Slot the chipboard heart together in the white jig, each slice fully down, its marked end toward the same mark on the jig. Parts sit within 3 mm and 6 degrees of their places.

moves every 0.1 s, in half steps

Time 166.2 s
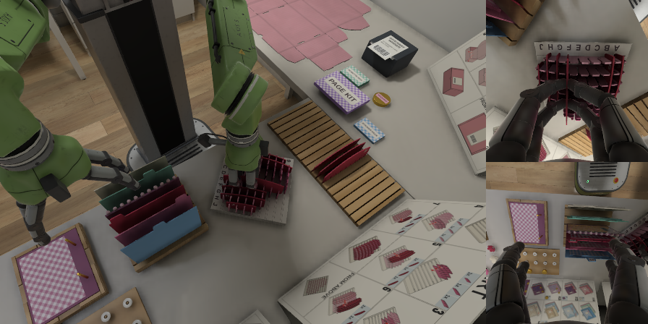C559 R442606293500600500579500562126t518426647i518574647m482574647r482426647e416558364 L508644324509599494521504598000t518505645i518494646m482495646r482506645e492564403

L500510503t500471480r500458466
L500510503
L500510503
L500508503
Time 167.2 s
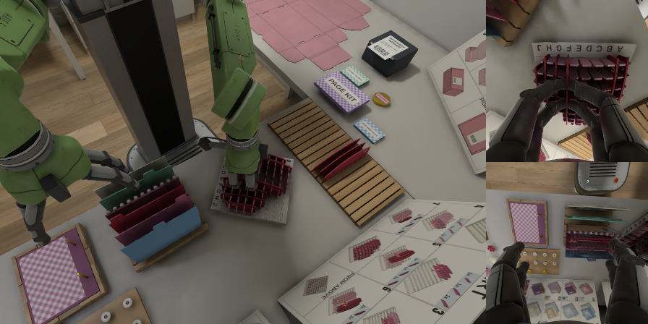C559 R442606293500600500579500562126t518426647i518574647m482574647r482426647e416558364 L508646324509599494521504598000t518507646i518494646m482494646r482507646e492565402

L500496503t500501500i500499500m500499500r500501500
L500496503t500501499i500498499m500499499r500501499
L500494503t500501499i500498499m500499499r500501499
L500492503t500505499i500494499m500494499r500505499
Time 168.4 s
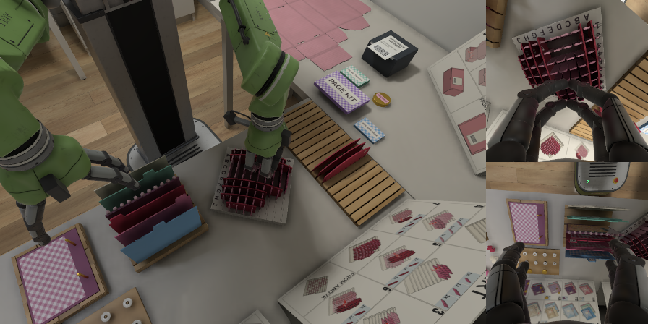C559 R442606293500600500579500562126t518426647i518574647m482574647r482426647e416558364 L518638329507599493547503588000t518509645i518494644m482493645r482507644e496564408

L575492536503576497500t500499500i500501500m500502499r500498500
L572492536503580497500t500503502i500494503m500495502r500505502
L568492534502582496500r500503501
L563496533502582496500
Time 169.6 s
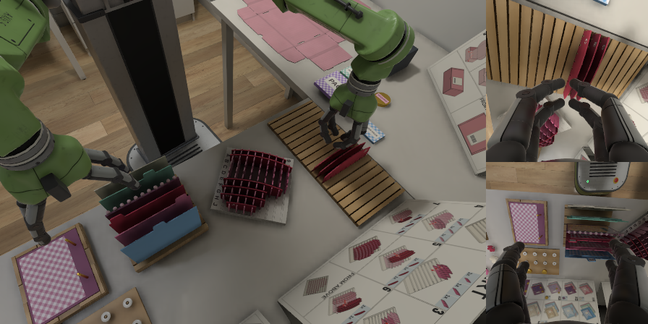C559 R442606293500600500579500562126t518426647i518574647m482574647r482426647e416558364 L566639351497599488571494430005t518511647i518489647m482489646r482511646e514569415

L564520532497552497500
L546524524499532496500
L526526515500514497500
L509518508
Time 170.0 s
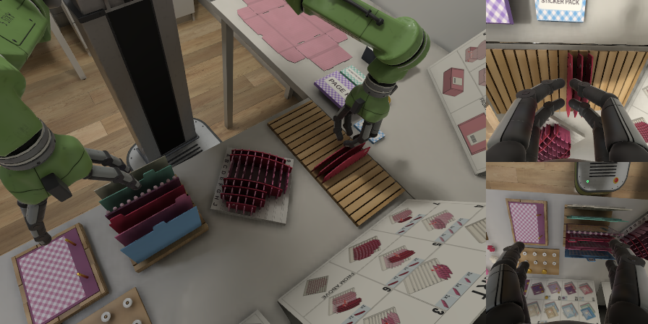C559 R442606293500600500579500562126t518426647i518574647m482574647r482426647e416558364 L575644355495599489555493417005t518511647i518489647m482489646r482511646e521568414

L503508503
L498502501499500498500
hold
hold
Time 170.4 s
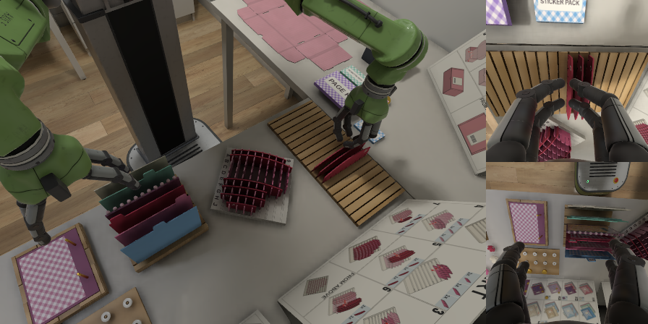C559 R442606293500600500579500562126t518426647i518574647m482574647r482426647e416558364 L575645355495599488555493417005t518511647i518489647m482489646r482511646e522569414

hold
L500504494
L501510489
L499510493
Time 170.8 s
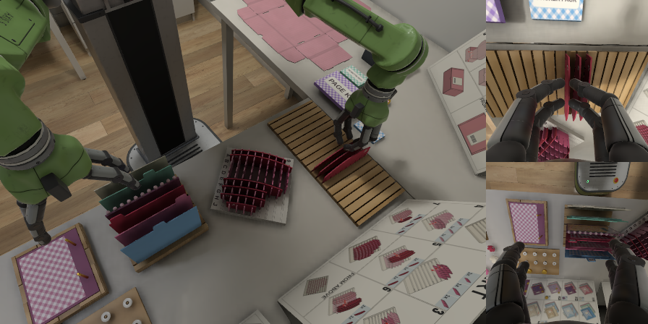C559 R442606293500600500579500562126t518426647i518574647m482574647r482426647e416558364 L575647353495599488555493417005t518511647i518489647m482489646r482511646e523568413

L499508498
L497508505
L494506508
L494506508
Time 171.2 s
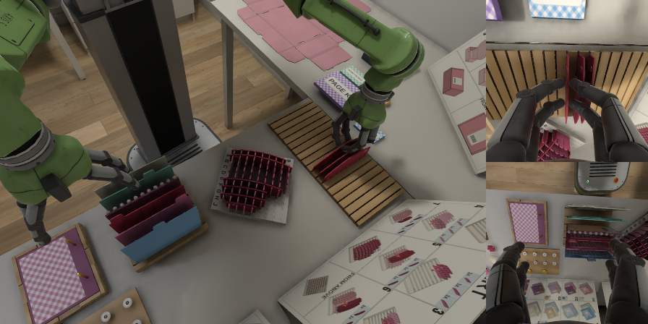C559 R442606293500600500579500562126t518426647i518574647m482574647r482426647e416558364 L574649354495599488555493417005t518511647i518489647m482489646r482511646e522569413

L495506507
L498504504
L500502500t500497500i500503500m500502500r500498500
Lt500495500i500505500m500505500r500496500
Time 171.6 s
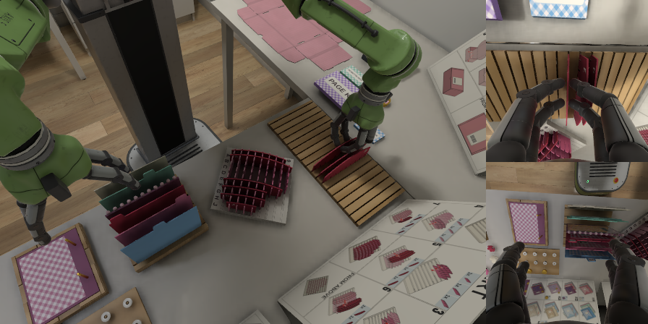C559 R442606293500600500579500562126t518426647i518574647m482574647r482426647e416558364 L574650354495599488555493417003t518510647i518490647m482490647r482510646e522569413

Lt500494500i500505500
Lt500497500i500505500m500505500r500496500
Lt500498499i500503499m500502499r500499500
Lt500485492i500521488m500520489r500481490
Lt500473483i500536474m500535475r500465476
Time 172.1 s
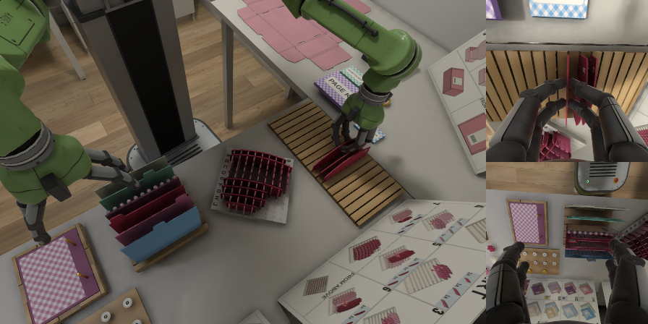C559 R442606293500600500579500562126t518426647i518574647m482574647r482426647e416558364 L574650354495599488555493417000t518507647i518493647m482493646r482508646e522569413

Lt500466475i500544462m500543464r500457464
L498494501t500467476i500543464m500542465r500458465
L497482503t500468477m500542466r500459466
L495468504r500459467
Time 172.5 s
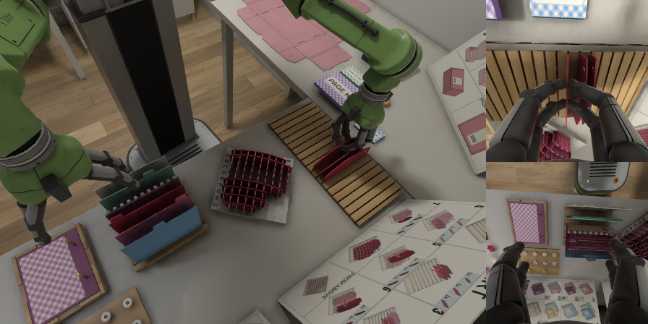C559 R442606293500600500579500562126t518426647i518574647m482574647r482426647e416558364 L574648354495599488555492417000t518505646i518494646m482494645r482506645e522569413

L491454502
L486442499
L475434495
L461434488501494502500
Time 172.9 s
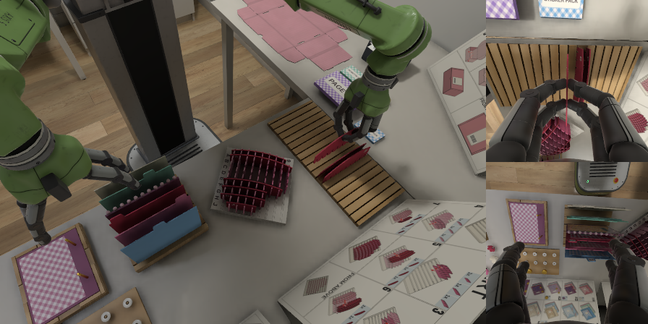C559 R442606293500600500579500562126t518426647i518574647m482574647r482426647e416558364 L571637354496599488555492417000t518505646i518494646m482494645r482506645e518568415

L442450484501470502500
L428470480503444503500
L425486483504428505500
L429492484501422504500
